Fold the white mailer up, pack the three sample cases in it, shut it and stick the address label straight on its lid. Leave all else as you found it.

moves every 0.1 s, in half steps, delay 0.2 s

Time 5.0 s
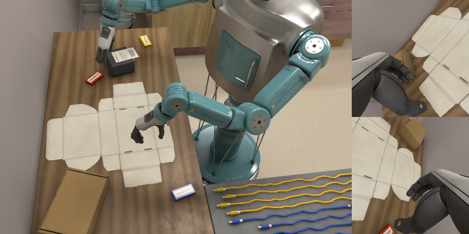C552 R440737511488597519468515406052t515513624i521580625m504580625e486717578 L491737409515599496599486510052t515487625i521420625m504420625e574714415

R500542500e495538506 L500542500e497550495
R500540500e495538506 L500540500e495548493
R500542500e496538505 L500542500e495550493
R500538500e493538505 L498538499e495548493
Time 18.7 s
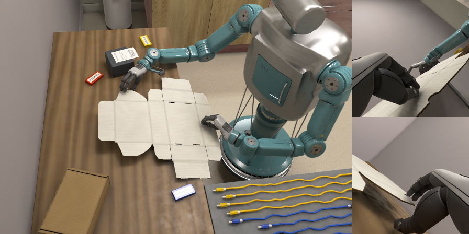C552 R460779502458562433467421448052t515513624i521580625m504580625e552776574 L549790470433557548546582467000t515458623i522449625m504450625e661786443

R503504463 L498498499t500499500
R502500476 L497478500
L490460499t500495498i499506498m500502499
L471460497t500498499i499503499m500501500
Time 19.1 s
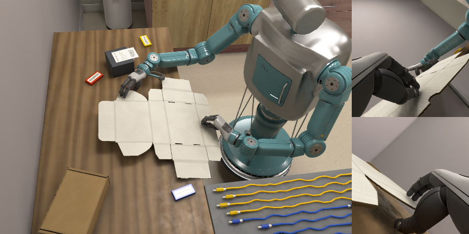C552 R460780494458562434467421448052t515513624i521580625m504580625e551776569 L549789469433557548547582467000t515458624i522449625m504450625e661786442

L448472493
Rt500501501i500500501 L427486490
L420496490
L437510491
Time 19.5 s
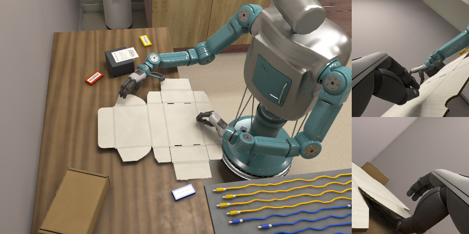C552 R460779494458562434467421448052t515513624i521580625m504580625e551776569 L541783469433557548547582467000t514459623i521449625m504451625e654784440

L463524495
L483534496
Rt500501499 L491536498
L496530499t501494498i500507498m501503499
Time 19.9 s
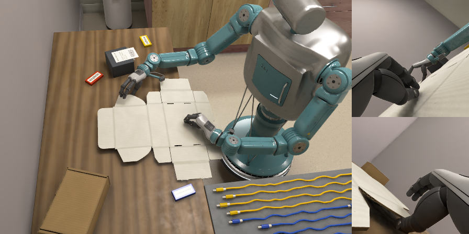C552 R461779494458562434467421448052t515513625i521580626m504580625e551776569 L529786467433557548546582467000t515457623i521448626m504451625e640782443

Lt502484492i498518492m501508495
R498502499 Lt503477487i496529486m501513493
Lt503482490i496526488m501511494
Lt503486493i498522490m500509495
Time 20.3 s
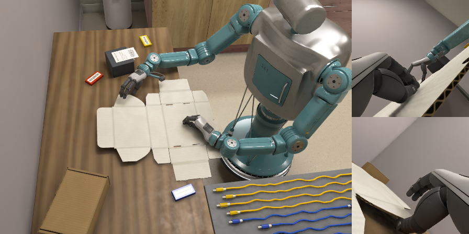C552 R461780494458562433467421448052t515513624i521580626m504580625e551776568 L528788467433556548546583467000t515450620i521447626m504450625e639782444

Lt502491496i498518492m499507496
R504484495494494508500 Lt501495498i498515494m498506497
R513454488482482521500 Lt502500501i499512496m500504499
R526430485475472529500 L500518500t502503502i501511496m501503499
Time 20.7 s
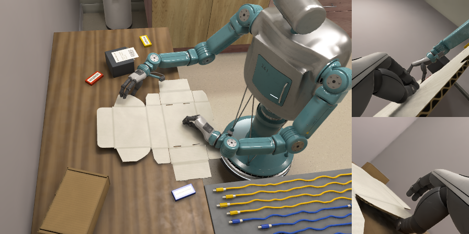C552 R461779494458561433468421448052t515513624i521580626m504580625e551776568 L528788467433556548546583467000t514451620i519446626m504450625e639782444

R537422490478466532500t501501501
R549426497484462531500t502502501
R560430501488460532500
R571438505494462535500t504505500
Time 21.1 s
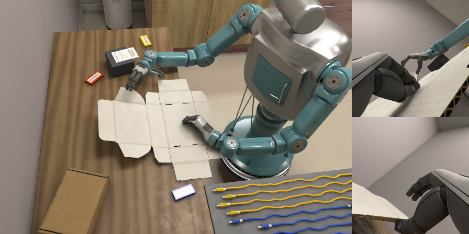C552 R468764491463541417497410457055t512510624i521580626m504580625e550776564 L528788467432556548545583467000t514451621i522447626m504449626e639782444

R580448510500466540500t505505500
R583460513505472544500t505506500
R586472513507476545500t505505500
R587482511511482546500t505505500
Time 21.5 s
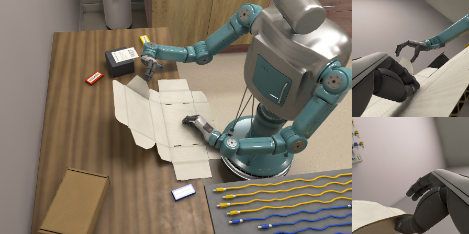C552 R484751493476531408533413463053t513512625i521580626m504580625e548774567 L528788467432556548545583467000t514451621i522447626m504449626e639782444

R586494510514486546500e519510542
R584504509515488547500t504505499
R580512508517490548500t503506499
R576520507518492547500t502506499
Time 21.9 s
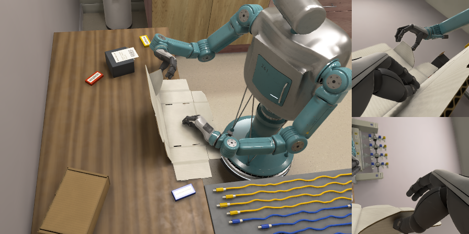C552 R503748495477531408565435461053t516512625i521580626m504580625e552776574 L528788467432556548545583467000t514450621i522447626m504449626e639782444

R572528508520496548500t500505500
R569536509517498548500
R564542507515502547500t499504500
R560548509512506547500t499505500
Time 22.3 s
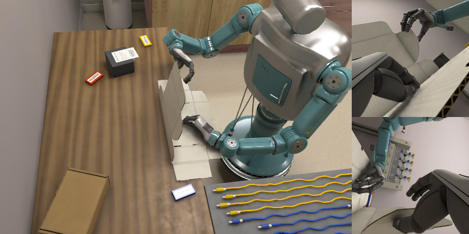C552 R519753497468534412585469457051t518514624i521580626m504580625e558778583 L528788467432556548545583467000t514450621i522447626m504449626e639782444

R558552509510508547500t498505500
R550552509506506542500
R540548508501502533500
R526536506499500520500t499504499
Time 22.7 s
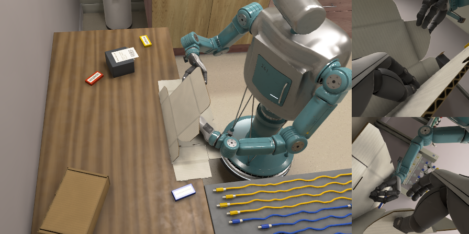C552 R532763499452527417587505451051t516514625i521580626m504580625e572782592 L528788467432556548546583467000t514450621i523447626m504449626e639782444

R512516502t499503499
R485490496499498489500
R459460489497494466500t499503500
R441440486496492452500t499503500
